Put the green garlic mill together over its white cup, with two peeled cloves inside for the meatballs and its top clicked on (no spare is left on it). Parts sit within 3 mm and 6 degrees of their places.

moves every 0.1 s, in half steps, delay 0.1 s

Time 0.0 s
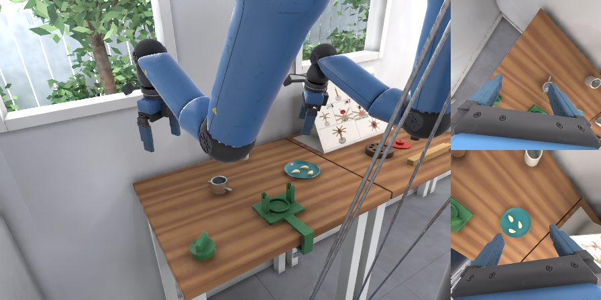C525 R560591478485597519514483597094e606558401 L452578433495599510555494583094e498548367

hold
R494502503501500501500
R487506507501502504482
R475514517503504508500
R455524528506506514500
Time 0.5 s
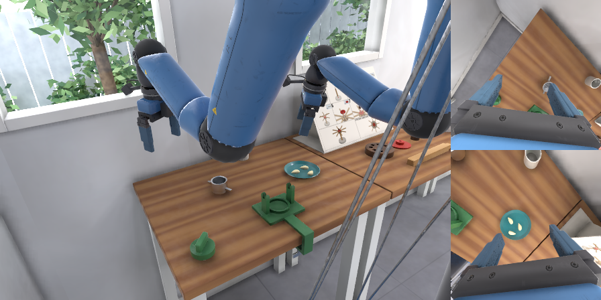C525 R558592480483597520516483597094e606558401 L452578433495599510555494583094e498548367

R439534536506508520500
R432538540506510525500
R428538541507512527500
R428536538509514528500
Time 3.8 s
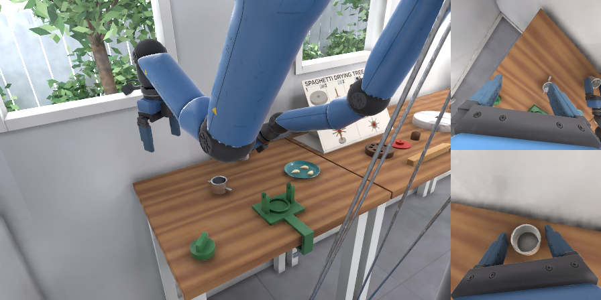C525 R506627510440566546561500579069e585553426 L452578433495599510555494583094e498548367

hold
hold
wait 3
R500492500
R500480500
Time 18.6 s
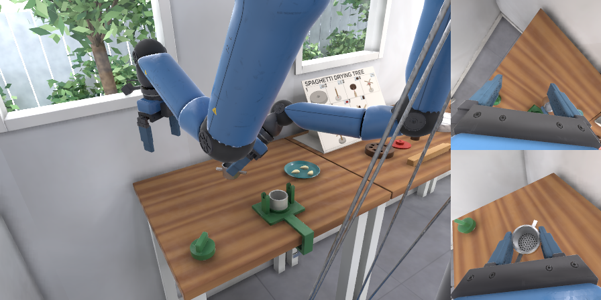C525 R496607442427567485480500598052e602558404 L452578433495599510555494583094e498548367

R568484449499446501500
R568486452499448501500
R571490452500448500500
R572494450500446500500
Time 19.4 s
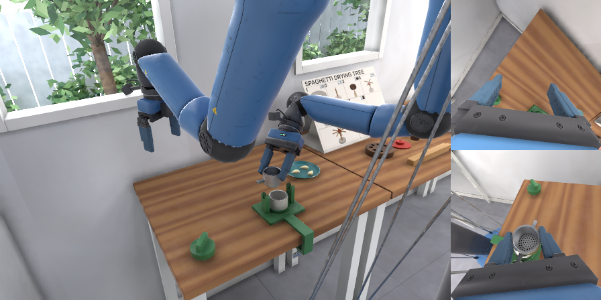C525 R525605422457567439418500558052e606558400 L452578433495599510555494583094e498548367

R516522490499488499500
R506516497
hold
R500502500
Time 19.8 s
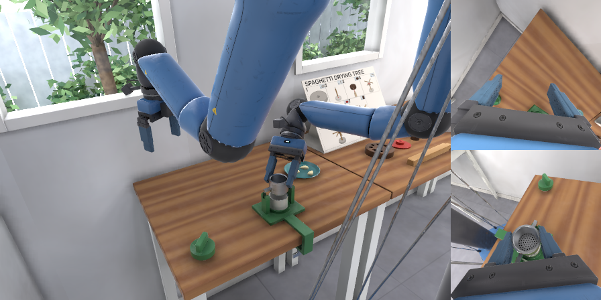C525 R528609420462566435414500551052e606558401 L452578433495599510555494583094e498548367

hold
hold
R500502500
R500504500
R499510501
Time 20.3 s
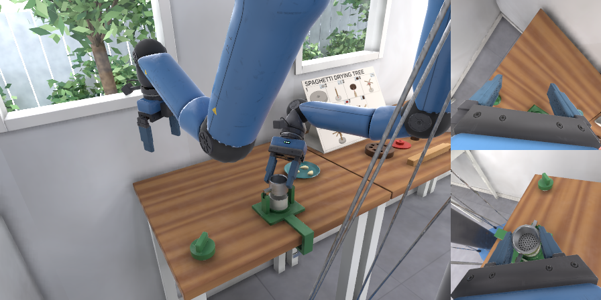C525 R528610420462567436414500551052e606558401 L452578433495599510555494583094e498548367

R499514501
R500514500
R500514500
R500510500
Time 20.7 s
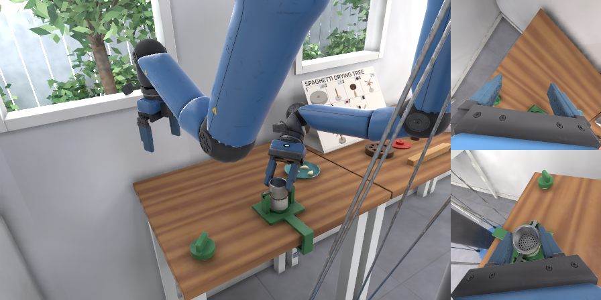C525 R528612420462566436414500551052e605558401 L452578433495599510555494583094e498548367

R500506500
hold
hold
R501500499500500500511
hold
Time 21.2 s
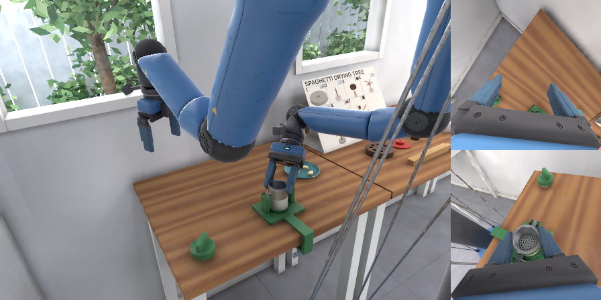C525 R528614420462567436414500551052e605558402 L452578433495599510555494583094e498548367

hold
R500500500
hold
hold
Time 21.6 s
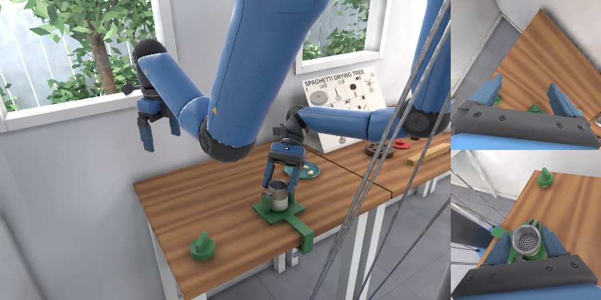C525 R528614420462567436414500551063e605558402 L452578433495599510555494583094e498548367

R501490501
R503478506
R510470516500504500500
R516468527500510500463
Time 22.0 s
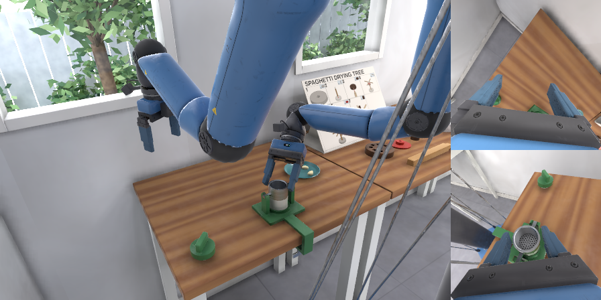C525 R529611421462567436414500551063e605558401 L452578433495599510555494583094e498548367

R523478540501516499500
R528490554501522499500
R534506565500530500500
R540518573501536499500
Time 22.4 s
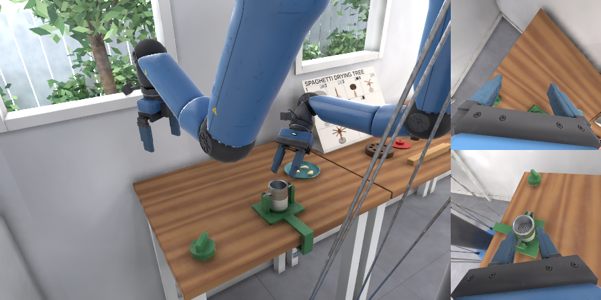C525 R534607431453567442422500563038e607558400 L452578433495599510555494583094e498548367

R541524578501538499500
R541524578501538499500
R541522578503538497500
R543522579503536497500
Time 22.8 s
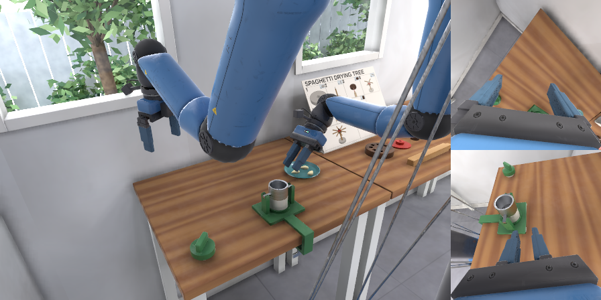C525 R544612448439568458444500583026e606558398 L452578433495599510555494583094e498548367

R541522578501536499500
R540522573500534497500
R537520568501532496500
R534518562503530497500
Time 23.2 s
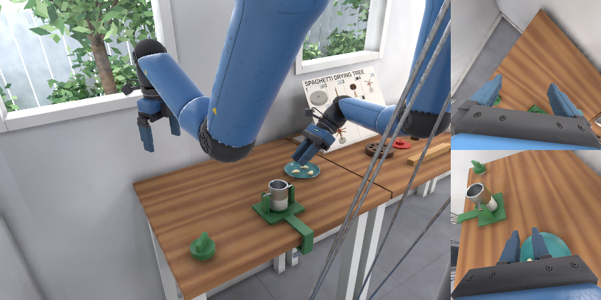C525 R553616464431568476467501594026e605558401 L452578433495599510555494583094e498548367

R526514545501522499500
R516508527501514499500
R507504513
hold
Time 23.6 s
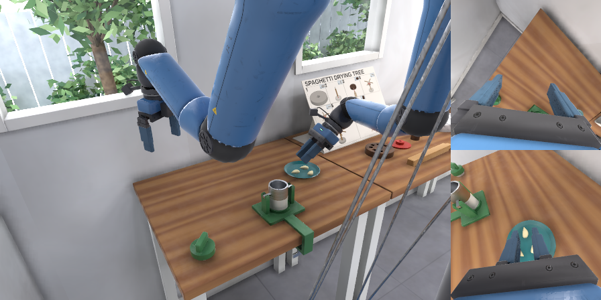C525 R558619473429569486481500598026e605558404 L452578433495599510555494583094e498548367

hold
R500498500
R500500500
R494506497
R489512494
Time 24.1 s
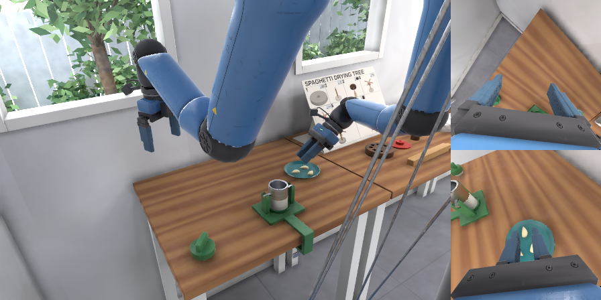C525 R558619473429570487481500598026e605558404 L452578433495599510555494583094e498548367

R480520489
R475528486
R477530489
R484528493
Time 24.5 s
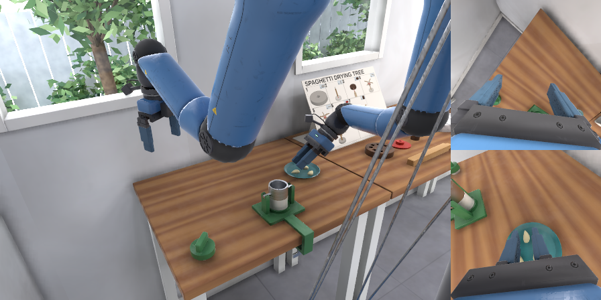C525 R553625471429570486481500598026e605558404 L452578433495599510555494583094e498548367

R490520496
R496510499
hold
R499500499
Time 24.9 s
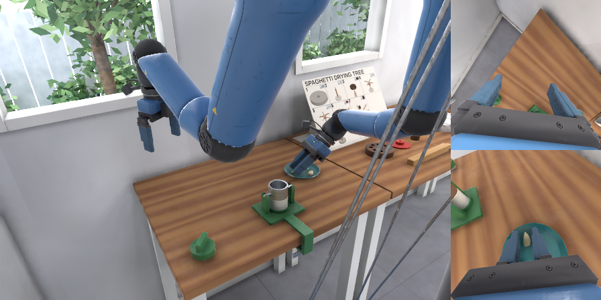C525 R551628470429569487481500598026e605558405 L452578433495599510555495583094e498548367

R499500499500500500497
hold
hold
hold
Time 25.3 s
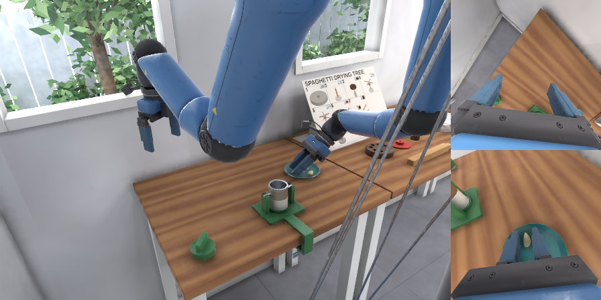C525 R551628470429569487481500598026e605558405 L452578433495599510555494583094e498548367

R500498500500500500497
hold
R501500499500500500497
hold
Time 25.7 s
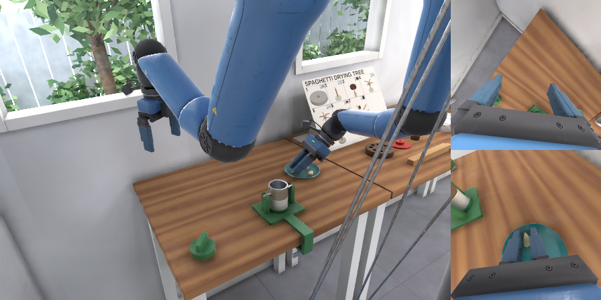C525 R551628470429569487481500598017e605558405 L452578433495599510555494583094e498548367

R500500500500500500497
hold
R500500500500500500497
hold
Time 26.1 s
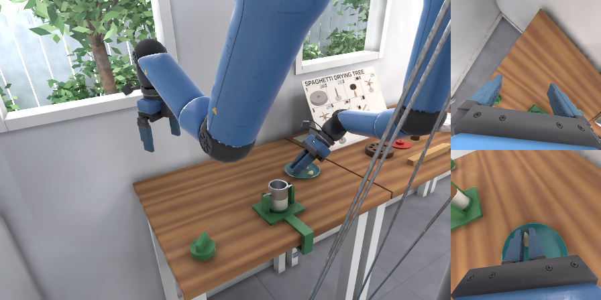C525 R551628470429570487481500598014e605558405 L452578433495599510555494583094e498548367

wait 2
R500490500
R501478499
R497464494500498500500
R494454486500496500500
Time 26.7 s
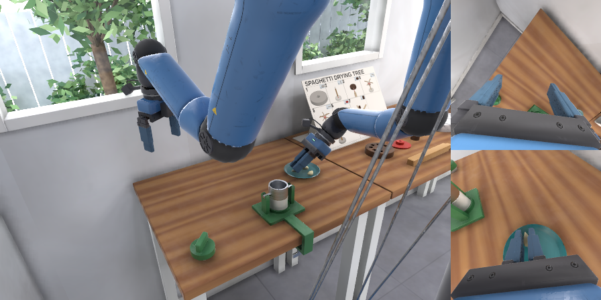C525 R551626470429570487481500598014e605558404 L452578433495599510555495583094e498548367

R487452468500492500500
R480454449500486500500
R470458428499480501500
R463466412499476501500
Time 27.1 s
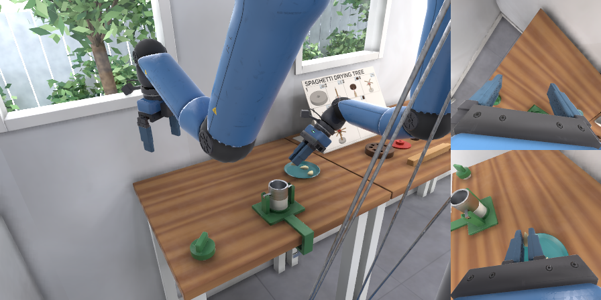C525 R548616463431570482475500597014e606558397 L452578433495599510555495583094e498548367

R462470405500472500500
R462470403500472500500
R463470404499474501500
R466472410499474501500
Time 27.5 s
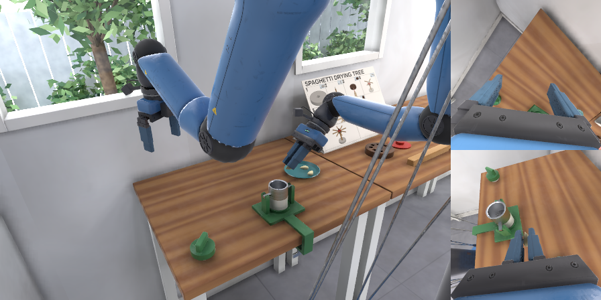C525 R540609443436570469457500590014e611557389 L452578433495599510555495583094e498548367

R469476421499476501500
R472480432499480501500
R479484451499486501500
R487490468499490501500
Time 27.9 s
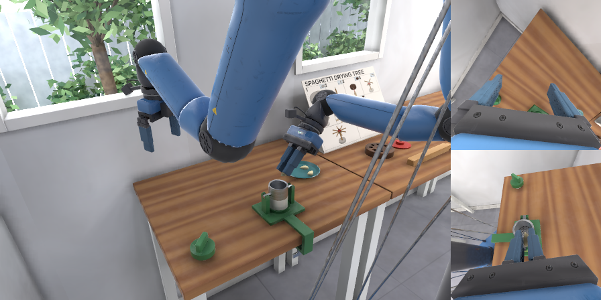C525 R533604425442570458442500581014e616557387 L452578433495599510555495583094e498548367

R493494484
hold
hold
hold
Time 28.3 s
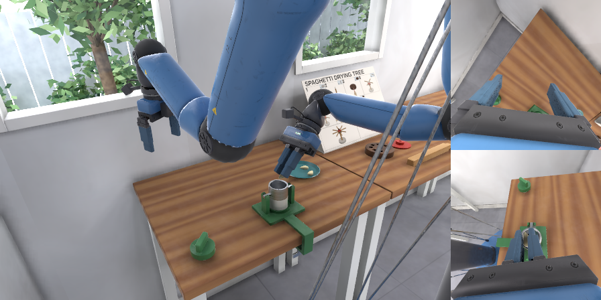C525 R531602421444570456438500579014e618557388 L452578433495599510555494583094e498548367

R499506499
R497514497
R494520497
R493524496
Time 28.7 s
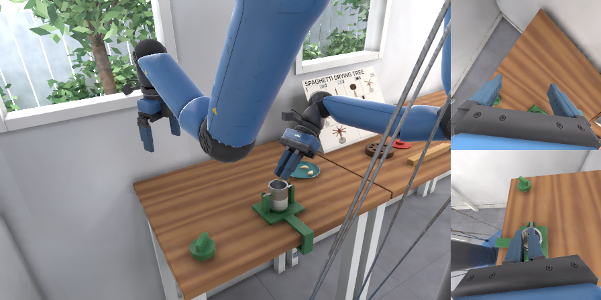C525 R530604421444570455438500579014e617557388 L452578433495599510555494583094e498548367

R496518496
R497510497501500501506
R499504499
R500502500500500500500
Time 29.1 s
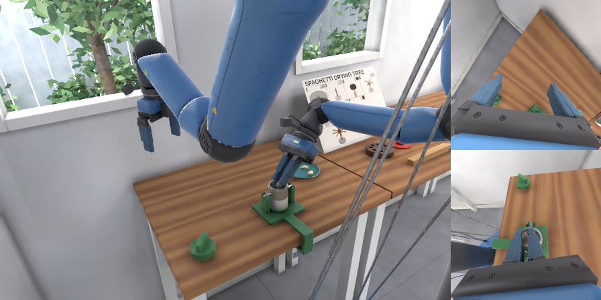C525 R529608420443569456438500579014e617557389 L452578433495599510555494583094e498548367

hold
hold
hold
hold
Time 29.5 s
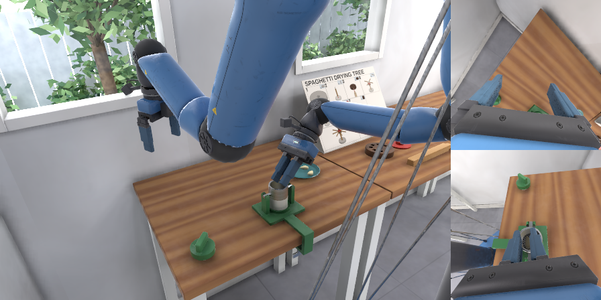C525 R529608420443569456438500579020e617557389 L452578433495599510555494583094e498548367

R504492501
R508486506
R517482517500504500500
R523482531500508500508
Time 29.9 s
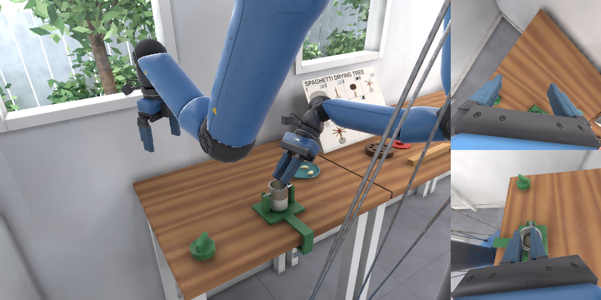C525 R530606421443569456438500579020e617557388 L452578433495599510555494583094e498548367

R533490547500514500500
R543502562500520500500
R548514573500526500500
R550522580500528500500
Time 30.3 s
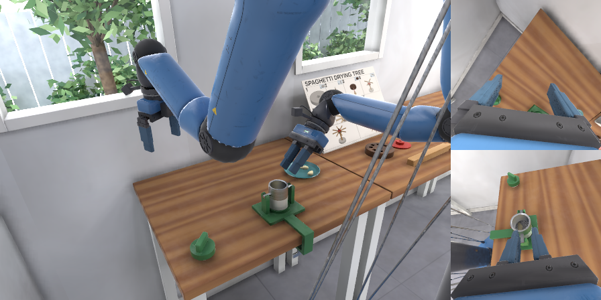C525 R539605433438569463449500586028e615556385 L452578433495599510555494583094e498548367

R551528588500530500500
R554530590500532497500
R554528590500532497500
R554528588501532499500
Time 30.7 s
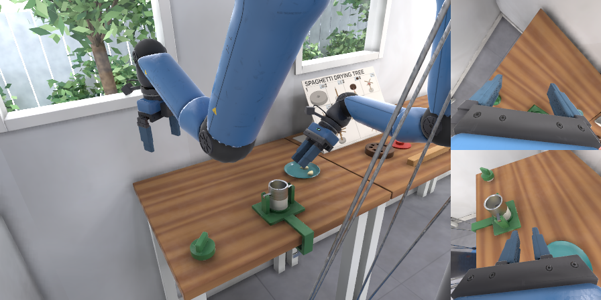C525 R550611452431569478470501595028e609557387 L452578433495599510555494583094e498548367

R554528585501530499500
R551526582501528499500
R547524575501526499500
R538520564501522499500
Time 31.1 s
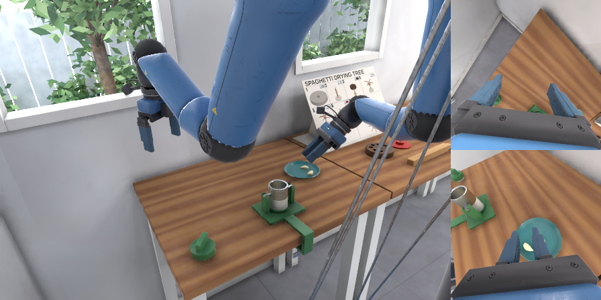C525 R562616470428569494492500600028e605558394 L452578433495599510555494583094e498548367

R527514544501516499500
R517508525500510500500
R507504513
R501500504501502499500
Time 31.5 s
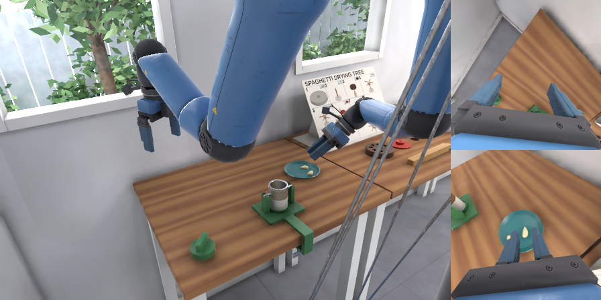C525 R568619478427569501502500600028e605558400 L452578433495599510555494583094e498548367

hold
hold
R494506497
R486514494
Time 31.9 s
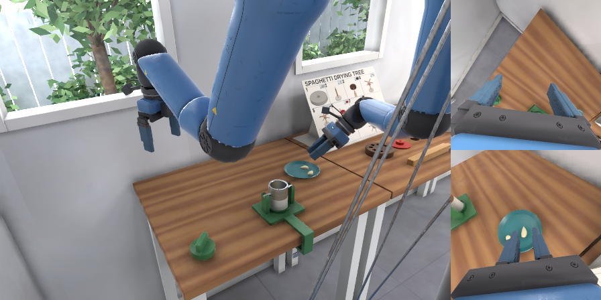C525 R567619479428569502503500600028e605558400 L452578433495599510555494583094e498548367

R477522492
R473528490
R476530493
R482526496
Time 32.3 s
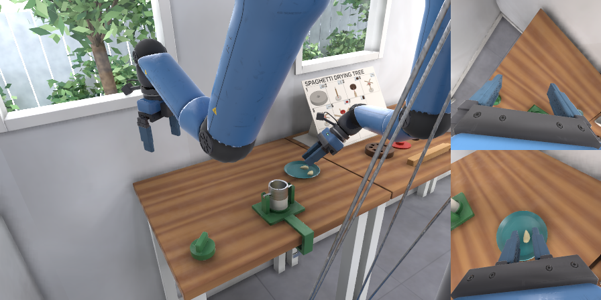C525 R562625477428569502503500600028e605558400 L452578433495599510555494583094e498548367

R489518497
R496510499
R500504500
hold
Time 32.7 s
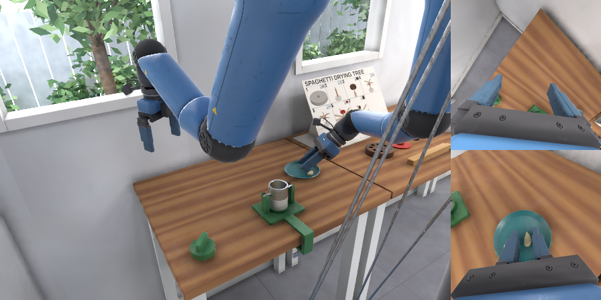C525 R560628476428569502503500600028e605558401 L452578433495599510555495583094e498548367

R500500500
R500500500500500500497
hold
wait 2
R500498500500500500497
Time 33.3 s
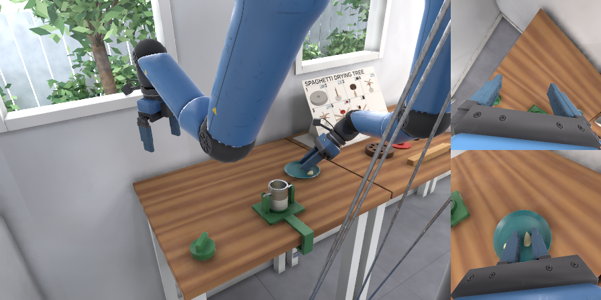C525 R560629477428569502503500600025e605558401 L452578433495599510555494583094e498548367

hold
R500500500500500500497
hold
R500500500500500500497
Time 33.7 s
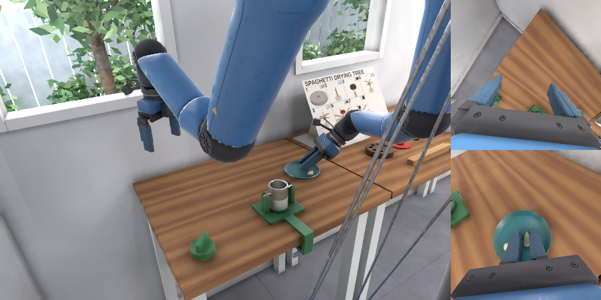C525 R560628477428569502503500600019e605558401 L452578433495599510555494583094e498548367

hold
R500500500500500500497
hold
hold
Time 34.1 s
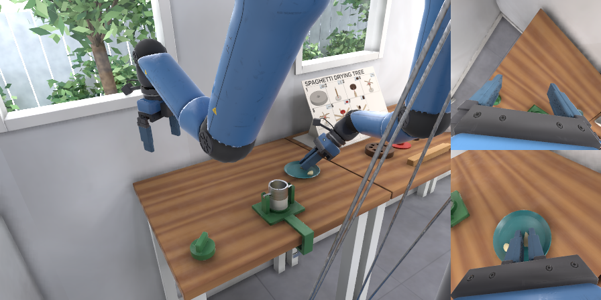C525 R560628477428569502503500600014e605558401 L452578433495599510555494583094e498548367

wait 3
R500490500
R499476499
R497462494500498500500
R493452484500492500500
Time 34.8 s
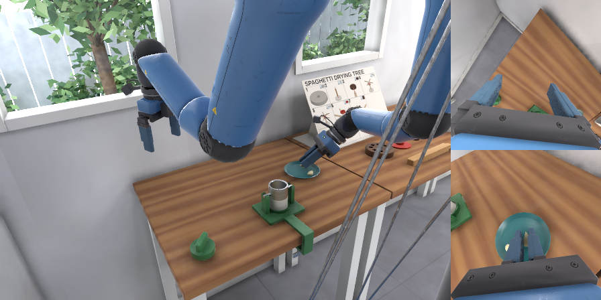C525 R560625477428569502503500600014e605558400 L452578433495599510555495583094e498548367

R483450469500484500500
R474454455500478500500
R469464441499470501500
R463472432499464501500
